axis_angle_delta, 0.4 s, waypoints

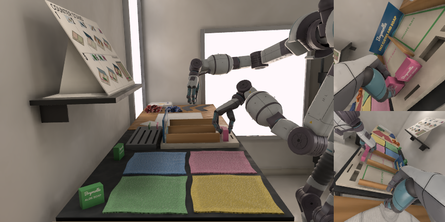R 644 -487 178, 1 -1 -100, 34 94 0, 25, tips 21 35 153, 30 81 155, 6 81 155. L 503 -106 76, 5 50 -86, -100 2 -4, 22, tips 22 -35 153, 29 -76 155, 6 -77 155. Base. Camera 703 1246 434, 7 -98 -18, -100 -6 -4

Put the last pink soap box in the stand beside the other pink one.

right position: 0.1 -0.1 0.1; rotation: 0.03 -0.04 1.00 0.6; gripper: 2.5; thumb: 0.0 0.0 0.0; index: 0.0 0.1 0.0; middle: 0.0 0.0 0.0
left position: 0.0 0.0 -0.4; rotation: 0.21 0.26 0.94 0.6; gripper: 0.7; thumb: 0.2 -1.7 -0.4; index: 0.0 1.2 -0.4; middle: -0.1 0.5 -0.2
base: 0.0 0.0 0.0
